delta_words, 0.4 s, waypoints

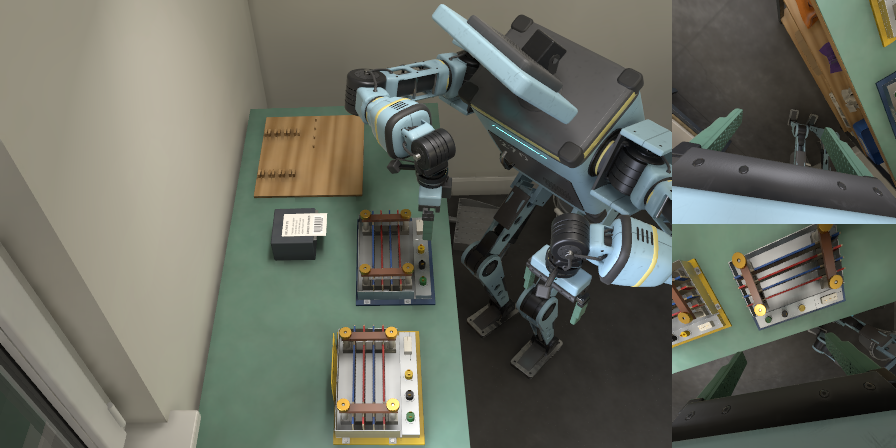R 128 1216 1055, -1 100 0, 14 0 99, 110. L 365 1243 828, 0 100 1, -65 -1 76, 110. Base. Camera 1445, -5 76 65, 100 7 0

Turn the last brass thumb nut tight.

R right 5 up 1 away 1 tipaway 0 L right 0 tipaway 0 B500500500
